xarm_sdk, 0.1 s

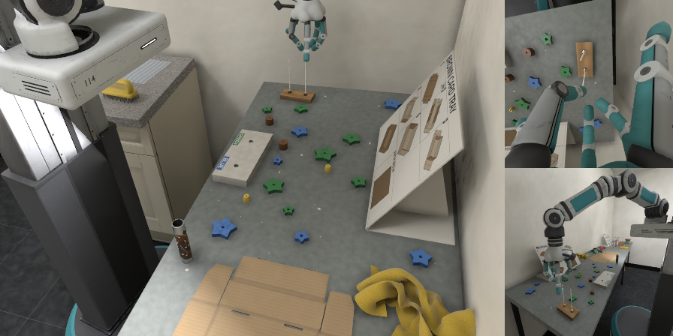R 335 655 987, 0 -1 -100, 79 62 0, 24, tips 0 -20 147, 110 -35 132, 12 16 146, -12 16 146, -110 -35 132. Base. Camera 818 -552 1568, -40 66 -64, 88 46 -7
arm.set_servo_cartesian([334.7, 654.5, 986.8, -179.8, 0.2, 128.1])
arm.set_gripper_position(128)
arm.move_thumb(0.0, -19.7, 146.6)
arm.move_index(109.5, -35.3, 132.3)
arm.move_middle(11.8, 16.1, 146.4)
arm.move_ring(-11.8, 16.0, 146.4)
arm.move_little(-109.5, -35.3, 132.3)
base.move(0.0, 0.0, 0.0)

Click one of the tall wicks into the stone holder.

arm.set_servo_cartesian([334.0, 647.9, 975.5, -179.8, 0.2, 128.1])
arm.move_thumb(0.0, -19.8, 146.6)
arm.move_index(113.5, -36.5, 128.2)
arm.move_middle(11.4, 16.6, 147.1)
arm.move_ring(-11.4, 16.5, 147.1)
arm.move_little(-113.5, -36.6, 128.2)
base.move(0.1, 0.0, 0.0)
